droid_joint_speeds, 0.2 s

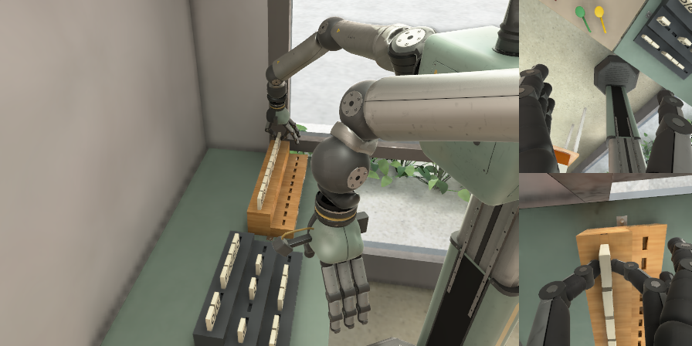R joints 62 86 -119 53 -40 20 -80, 201 -827 920, -8 -13 -99, -87 49 1, 6, tips 0 -12 144, 23 79 144, 0 12 146, -23 78 145. L joints 135 30 -127 116 -64 29 -100, 478 164 1250, 0 0 -100, 0 -100 0, 126, tips 0 76 145, 23 -74 147, 0 -74 147, -23 -74 147. Torso joints 923. Base. Camera 712 567 1796, -24 -78 -58, -95 31 -2

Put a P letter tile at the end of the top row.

[0.00, 0.00, 0.00, 0.00, 0.00, 0.00, 0.00, 0.95, 0.000, -0.040, 0.015, 0.000, 0.000, 0.000, 0.000, 0.061, 0.025, 0.000, 0.000, 0.000, 0.00, 0.00, 0.00, 0.00, 0.00, 0.00, 0.00, 0.00, 0.000, 0.000, 0.000, 0.000, 0.000, 0.000, 0.000, 0.000, 0.000, 0.000, 0.000, 0.000, 0.000, 0.000, 0.000, 0.00]
